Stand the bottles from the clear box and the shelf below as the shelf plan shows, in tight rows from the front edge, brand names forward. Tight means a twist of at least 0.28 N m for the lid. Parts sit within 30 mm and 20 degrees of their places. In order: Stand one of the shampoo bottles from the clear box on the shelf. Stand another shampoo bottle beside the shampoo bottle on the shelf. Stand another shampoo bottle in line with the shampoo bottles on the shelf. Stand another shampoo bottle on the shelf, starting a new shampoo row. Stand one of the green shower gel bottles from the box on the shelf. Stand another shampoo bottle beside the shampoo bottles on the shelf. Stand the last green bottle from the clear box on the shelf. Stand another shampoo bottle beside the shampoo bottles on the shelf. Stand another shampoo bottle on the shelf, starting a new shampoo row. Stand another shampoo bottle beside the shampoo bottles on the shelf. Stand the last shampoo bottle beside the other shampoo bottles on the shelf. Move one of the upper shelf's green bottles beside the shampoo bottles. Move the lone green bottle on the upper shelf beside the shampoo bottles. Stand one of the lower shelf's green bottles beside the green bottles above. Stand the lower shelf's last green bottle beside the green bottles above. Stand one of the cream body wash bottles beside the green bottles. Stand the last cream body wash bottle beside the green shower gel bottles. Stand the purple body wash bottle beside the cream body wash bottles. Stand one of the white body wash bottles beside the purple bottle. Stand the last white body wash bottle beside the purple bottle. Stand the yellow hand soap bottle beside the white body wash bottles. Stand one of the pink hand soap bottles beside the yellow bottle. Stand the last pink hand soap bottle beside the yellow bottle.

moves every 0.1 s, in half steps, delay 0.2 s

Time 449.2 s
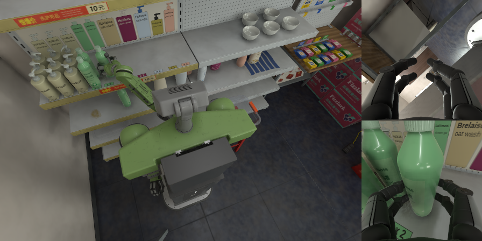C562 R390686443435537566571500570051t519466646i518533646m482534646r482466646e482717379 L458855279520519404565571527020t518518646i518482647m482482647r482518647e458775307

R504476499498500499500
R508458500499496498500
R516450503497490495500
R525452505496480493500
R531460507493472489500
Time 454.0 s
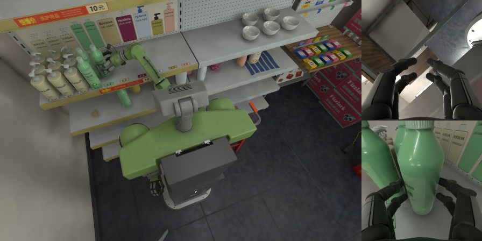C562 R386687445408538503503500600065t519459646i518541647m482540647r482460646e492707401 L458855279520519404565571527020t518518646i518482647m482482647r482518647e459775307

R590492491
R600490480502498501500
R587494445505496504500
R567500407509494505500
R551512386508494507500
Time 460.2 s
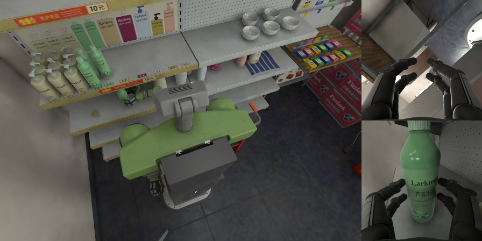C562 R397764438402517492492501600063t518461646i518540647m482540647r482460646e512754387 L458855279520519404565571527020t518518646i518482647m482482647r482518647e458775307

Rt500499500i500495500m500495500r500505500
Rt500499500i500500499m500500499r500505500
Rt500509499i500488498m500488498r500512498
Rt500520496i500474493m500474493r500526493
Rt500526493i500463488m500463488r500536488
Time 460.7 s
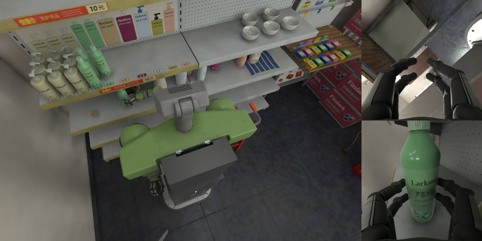C562 R397764438402517492492501600056t518464646i518536646m482537646r482465647e512754387 L458855279520519404565571527020t518518646i518482647m482482647r482518647e458775307

hold
Rm500465489
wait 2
R501488498
R507478498
R536472490
R570476481
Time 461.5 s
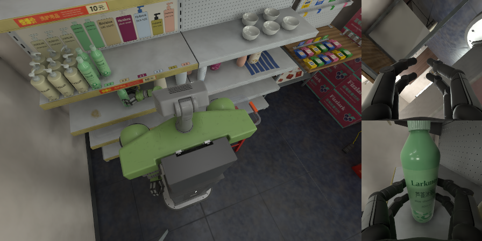C562 R397764438402518492492501600052t518466646i518534646m482534646r482466646e512754387 L458855279520519404565571527020t518518646i518482647m482482647r482518647e458775307

R593484474
R600486471
R602492472
R602496472
R602496472
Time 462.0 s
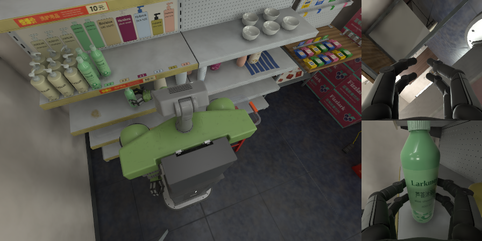C562 R417760433402518493493500600052t518466646i518534646m482534646r482466646e527762376 L459855279520519404565571527020t518518646i518482647m482482647r482518647e459775307

R601494469
R601492469
R596490470499498502500
R568470474498496508500
R532442476494492513500
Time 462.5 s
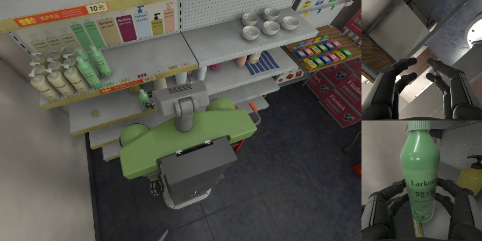C562 R443759426402518493493500600052t518466646i518534646m482534646r482466646e541767363 L458855279520519404565571527020t518518646i518482647m482482647r482518647e458775307

R493414469490486514500
R465396456488482511500
R447394438493476504500
R441400424495472496500
R437408417500472485500
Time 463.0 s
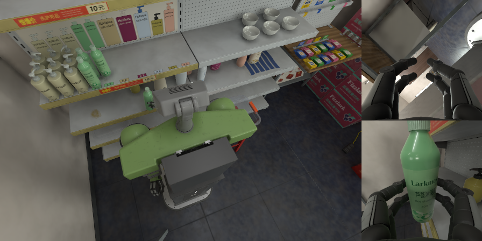C562 R445741417402509482482507598052t518466646i518534646m482534646r482466646e539763366 L458855279520519404565571527020t518518646i518482647m482482647r482518647e458775307

R434414414504478478500
R432420419510488474500
R431422429513498470500
R432418448515512471500
R432412463515524477500
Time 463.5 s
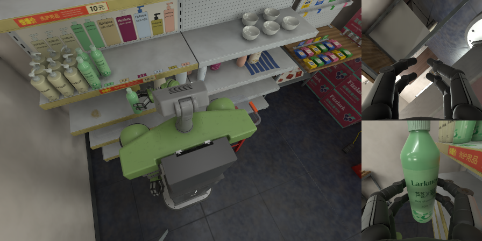C562 R427719395410526465466509594052t518466646i518534646m482534646r482466646e523751375 L458855279519519404565571527020t518518646i518482647m482482647r482518647e458775307

R435402481513538485500e416432494
R440394497509548490500
R452394513503556497500
R463398525499562502500
R477410535496564507500
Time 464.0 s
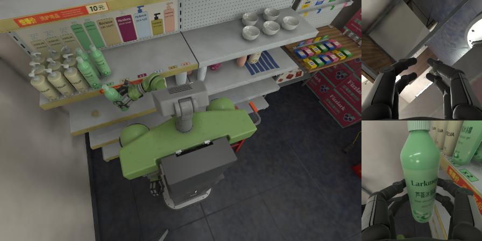C562 R410696391410544495496503600052t518466646i518534646m482534646r482466646e502731373 L458855279520519404565571527020t518518646i518482647m482482647r482518647e458775307

R488420540495564509500
R496436547495564509500
R504450551495564509500
R513468556500566508500
R518482558502566507500
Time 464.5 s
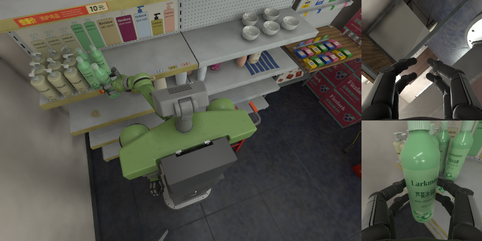C562 R405676402419540542549509587052t518466646i518534646m482534646r482466646e490718365 L458855279519519404565571527020t518518646i518482647m482482647r482518647e458775307

R523494557507564504500
R530504555514564502500
R533514550521562500500
R534518541526558497500
R533518531528548496500
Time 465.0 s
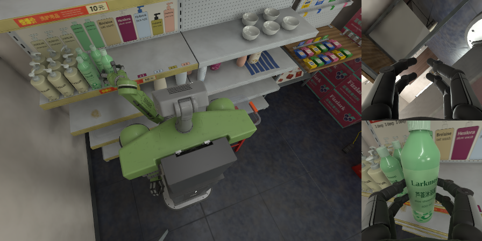C562 R410674418453534581588509547052t518466646i518534646m482534646r482466646e483716359 L458855279519519404565571527020t518518646i518482647m482482647r482518647e458775307

R527516521526538495500
R517510511518522497500
hold
hold
hold
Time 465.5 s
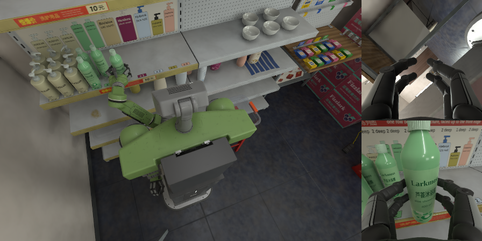C562 R417678424483517597598500517052t518466646i518534646m482534646r482466646e482721357 L458855279520519404565571527020t518518646i518482647m482482647r482518647e458775307

hold
R498506512500502500500
R495514525
R493522538
R490524541
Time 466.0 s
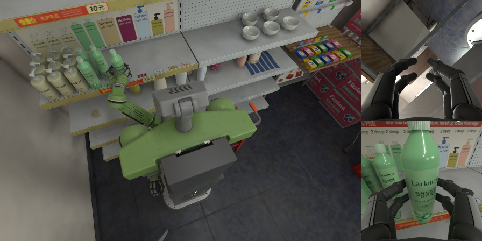C562 R416679426484517597599500517052t518466646i518534646m482534646r482466646e482721358 L458855279520519404565571527020t518518646i518482647m482482647r482518647e458775307

R491520539
R492512533
R495508525
R497506518
R500508508
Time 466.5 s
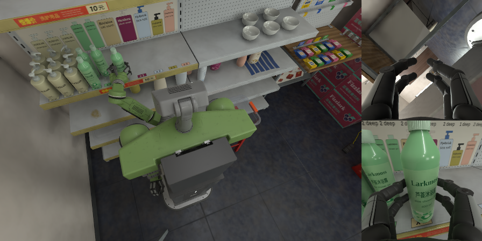C562 R413685436484518597599500516052t518466646i518534646m482534646r482466646e482722363 L458855279520519404565571527020t518518646i518482647m482482647r482518647e458775307

R501506502
R502504499
hold
hold
hold
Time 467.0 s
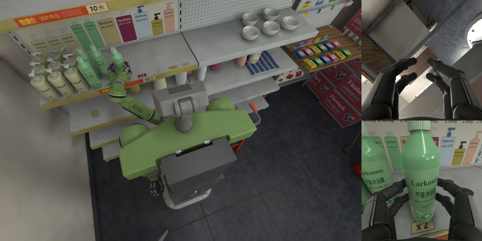C562 R412687438484517597599500516052t518466646i518534646m482534646r482466646e482723364 L458855279520519404565571527020t518518646i518482647m482482647r482518647e459775307

Rt500513497i500482496m500482496r500518496
Rt499500500i500499500m500499500r500501500
Rt500499500i500501500m500501500r500499500
Rt500499500i500501500m500501500r500499500
R502500499t500499500i500501500m500501500r500499500
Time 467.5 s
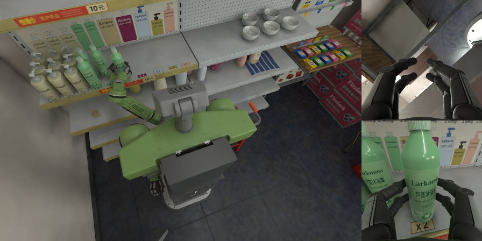C562 R412687438484517597599500517056t518464646i518536646m482536646r482465646e482723364 L458855279520519404565571527020t518518646i518482647m482482647r482518647e458775307

Rt500498500i500501500m500501500r500498500
Rt500491500i500508500m500507500r500491500
Rt500487500i500515500m500514500r500486500
Ri500511500m500511500r500489500
Rm500506500
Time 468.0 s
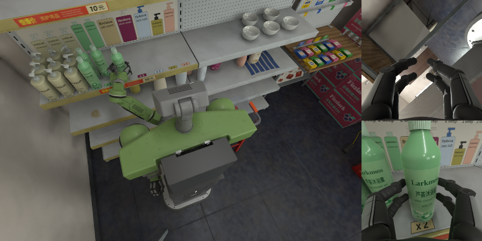C562 R412687438484517597599500517068t518458647i518541647m482541646r482459647e482723364 L458855279520519404565571527020t518518646i518482647m482482647r482518647e458775307

hold
hold
R504498499500492500500
R506498500500476500500
R510500503500458500500
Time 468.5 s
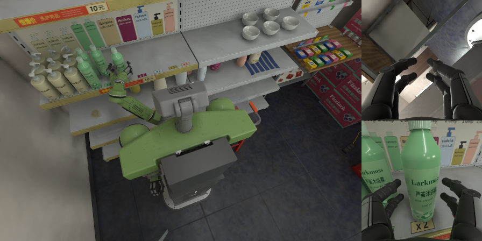C562 R412687438482517597598500518084t518450646i518550646m482550646r482451646e483724364 L458855279520519404565571527020t518518646i518482647m482482647r482518647e458775307

R512498503500444500500
R513498506500440500500
R511496505500440500500
R507498504499444502500
R507498504499448502500
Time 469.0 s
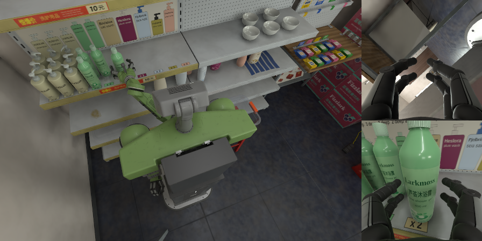C562 R413687439440518578580500561084t518450646i518550646m482550646r482450646e497734370 L458855279520519404565571527020t518518646i518482647m482482647r482518647e459775307

R507498504500450500500
R507496504500452500500
R505498504500458500500
R505500504500464500500
R504500501500474500500
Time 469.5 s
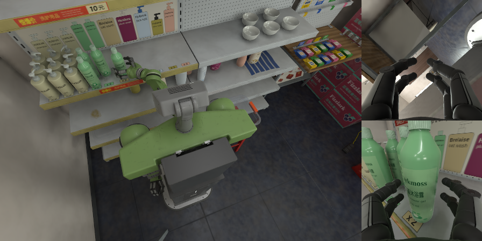C562 R413687439413517546547500588084t518450646i518550646m482550646r482450646e507735380 L458855279520519404565571527020t518518646i518482647m482482647r482518647e458775307

hold
R501498498
hold
hold
Rt501507500i500495500m500495500r500505500
hold
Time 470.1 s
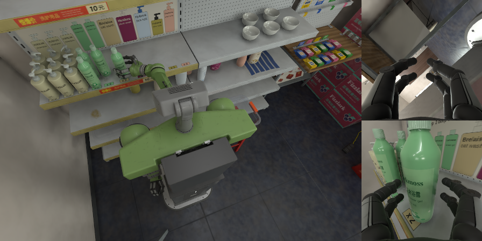C562 R413687439408517536537500593084t518450646i518550646m482550646r482450646e509734384 L458855279520519404565571527020t518518646i518482647m482482647r482518647e459775307

Ri500495500m500495500r500505500
Rt500501500i500495500m500495500r500505500
Ri500495500m500495500r500505500
Rt500503500i500495500m500495500r500505500
Rt500505500i500495500m500495500r500505500
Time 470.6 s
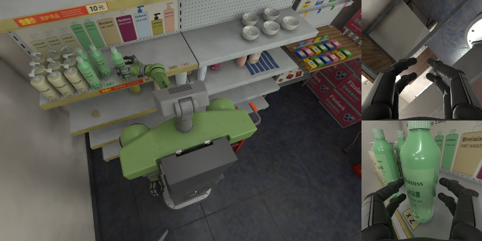C562 R413687439408517536537500593071t519456646i518543646m482543646r482458646e509734384 L458855279520519404565571527020t518518646i518482647m482482647r482518647e459775307

Rt500505500i500495500m500495500r500505500
Rt500505500i500495500m500495500r500505500
Rt500505500i500495500m500495500r500505500
Rt500505500i500495500m500495500r500500501
Ri500493499m500493499r500507499
Rt500513498i500480496m500480496r500521496
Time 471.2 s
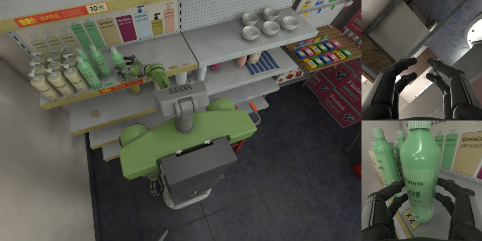C562 R413687439408517536537500593057t519463647i518536647m482536647r482463647e509734384 L458855279520519404565571527020t518518646i518482647m482482647r482518647e459775307

R502498499t500523494i500468490m500467490r500534489
Rt500525492i500465488m500465488r500536487
Rt500524493r500535488
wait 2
R502488499
R502476499
R506460495502502501500
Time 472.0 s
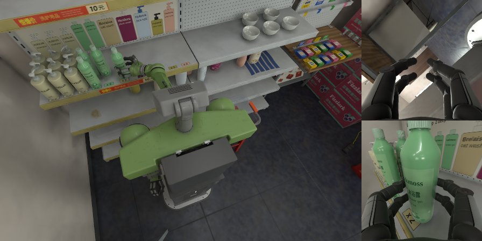C562 R413687439408517536537500593052t519466646i518534646m482534646r482466646e508734384 L458855279520519404565571527020t518518646i518482647m482482647r482518647e459775307

R507450490504504499500
R507446477507512498500
R506448464507518498500
R498474437501518502500
R490500416494512505500
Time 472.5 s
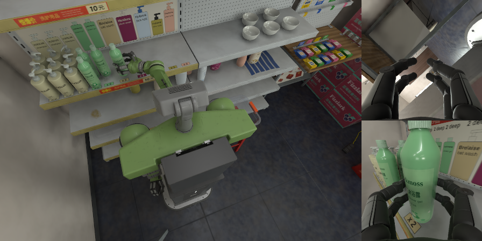C562 R414677437411518542542496591052t519466646i518534646m482534646r482466646e504728382 L458855279520519404565571527020t518518646i518482647m482482647r482518647e459775307

R483520411493502504500
R481520423495494503500
R488514455
R496504484
R503498497
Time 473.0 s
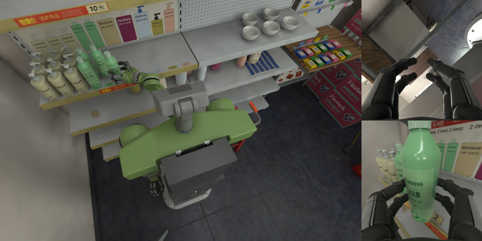C562 R410679418413517546546500589052t519466646i518534646m482534646r482466646e503732371 L458855279520519404565571527020t518518646i518482647m482482647r482518647e458775307

hold
R502496499
R490500505502498501500
R476506512
R463510518
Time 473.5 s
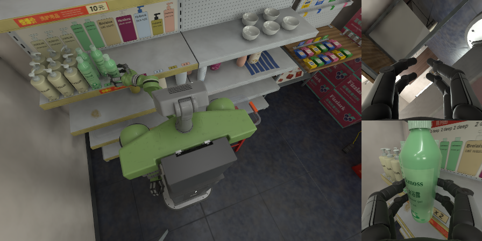C562 R409679418412517545546500589052t519466646i518534646m482534646r482466646e503732371 L458855279520519404565571527020t518518646i518482647m482482647r482518647e458775307

R456512522
R453512524
R453512524502500499500
R459508519
R468506518
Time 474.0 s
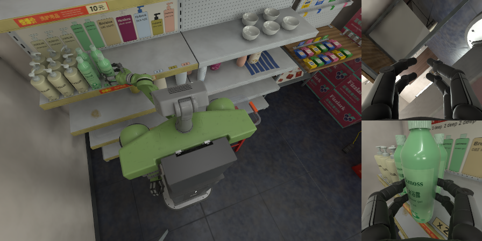C562 R398683424412517545545500589052t519466646i518534646m482534646r482466646e498730374 L458855279520519404565571527020t518518646i518482647m482482647r482518647e458775307

R476504512
R485504508
R493506502
R500506500
hold
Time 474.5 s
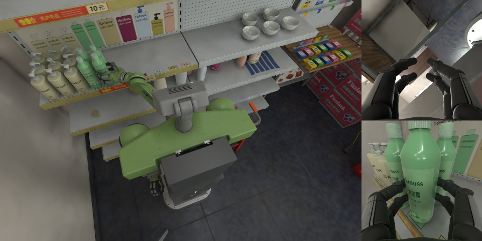C562 R390686428412518545545499589052t519466646i518534646m482534646r482466646e495729375 L458855279520519404565571527020t518518646i518482647m482482647r482518647e459775307

R504498499
hold
hold
R503498497t500512497i500482496m500482496r500518496
Rt500499500i500499500m500499500r500501500
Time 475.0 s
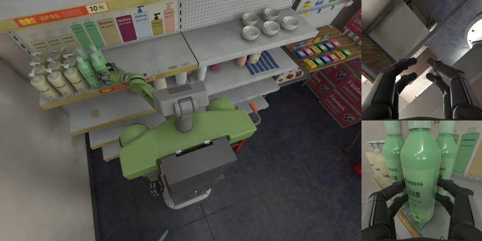C562 R390687428412517545545499589052t519466646i518534646m482534646r482466646e495729375 L458855279520519404565571527020t518518646i518482647m482482647r482518647e458775307

Ri500501500m500501500r500499500
R502500499t500499500i500501500m500501500r500499500
Rt500499500i500501500m500501500r500499500
Rt500498500i500501500m500501500r500498500
Rt500497500i500503500m500503500r500497500
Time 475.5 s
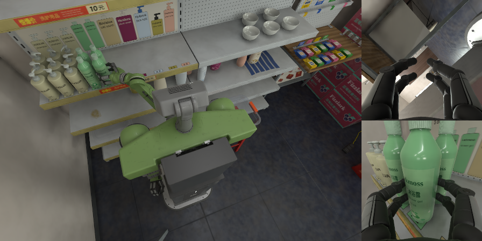C562 R390687428412517545545499589058t519463646i518537646m482537646r482463646e495729375 L458855279520519404565571527020t518518646i518482647m482482647r482518647e459775307

hold
R502498499
hold
R512498495r500499500
R527496487
R542494477
R557492471
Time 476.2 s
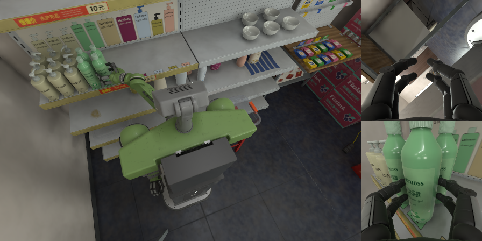C562 R391687427412517545545499589064t519460646i518540646m482540646r482460646e496730375 L458855279520519404565571527020t518518646i518482647m482482647r482518647e458775307

R568490460499498502500
R580488449496496505500
R560484432490488514500
R512478418482478526500
R472474410475468536500
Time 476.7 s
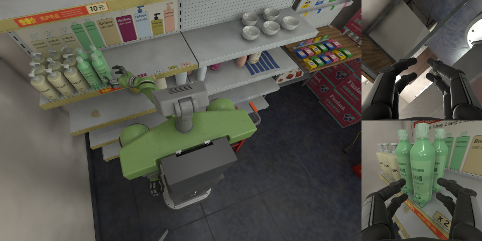C562 R407685417411515543543501590064t519460646i518540646m482540646r482460646e506737369 L458855279520519404565571527020t518518646i518482647m482482647r482518647e458775307

R458474410472464540500
R460478411472462540500
R462484409472458538500
R465512414481458523500
R468556426495460503500
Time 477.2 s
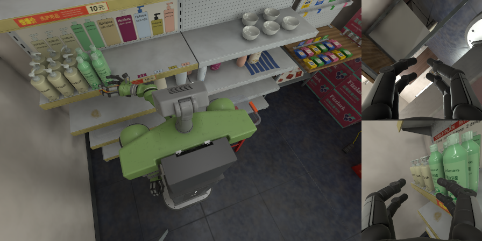C562 R399679393401492514511532594064t519460646i518540646m482540646r482460646e507743366 L458855279520519404565571527020t518518646i518482647m482482647r482518647e458775307

R473594444507468483500
R486616464509476469500
R498626485508486461500
R510628503502496457500
R516624517498506458500
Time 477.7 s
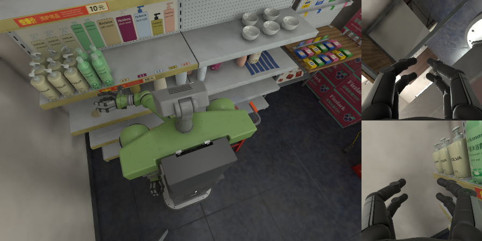C562 R392699378401501487488535593064t519460646i518540646m482540646r482460646e510748364 L458855279520519404565571527020t518518646i518482647m482482647r482518647e459775307

R522620530495516459500
R528618540493524460500
R533612550492530462500
R541604558496534465500
R549596567497540468500
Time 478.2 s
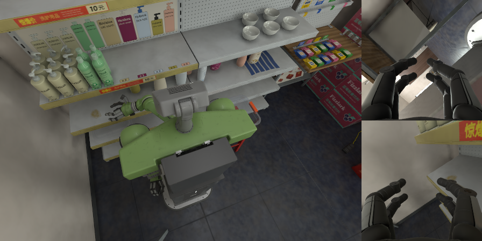C562 R398732385407536497512539591064t519460646i518540646m482540646r482460646e517751362 L458855279520519404565571527020t518518646i518482647m482482647r482518647e458775307

R556586573498544472500
R563578577501548475500
R570568581507550477500
R575558583510552480500
R583544585513554483500
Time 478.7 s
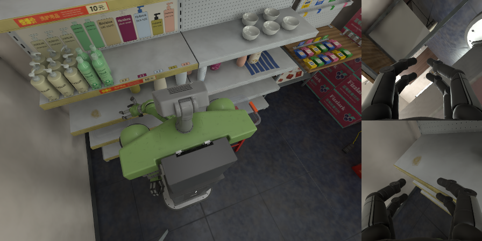C562 R412756404424559528554533577064t519460646i518540646m482540646r482460646e524754360 L458855279520519404565571527020t518518646i518482647m482482647r482518647e458775307

R589534585517554486500
R594520582522554488500
R599508580526554489500
R604494573529552492500
R607482567533550493500
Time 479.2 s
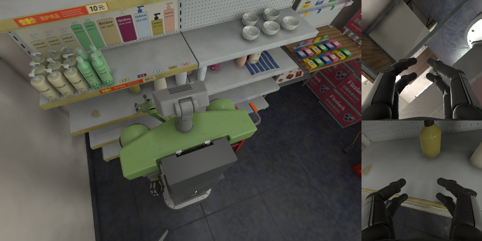C562 R435766427455560566587514547064t519460646i518540646m482540646r482460646e530757357 L458855279520519404565571527020t518518646i518482647m482482647r482518647e458775307

R600476557536546492500
R585470544533538493500
R560478528523526494500
R530486513511514497500
Re491530503
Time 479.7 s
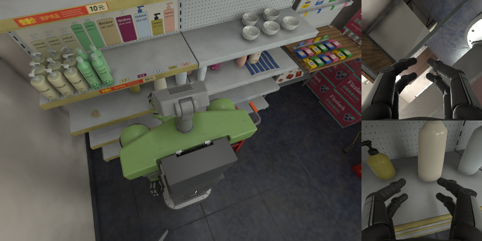C562 R461761443489540591599501512064t519460646i518540646m482540646r482460646e535760355 L458855279520519404565571527020t518518646i518482647m482482647r482518647e459775307

R500498500502500501500
hold
hold
R501500498t500494500i500506500m500506500r500495500
Rt500489500i500511500m500511500r500489500
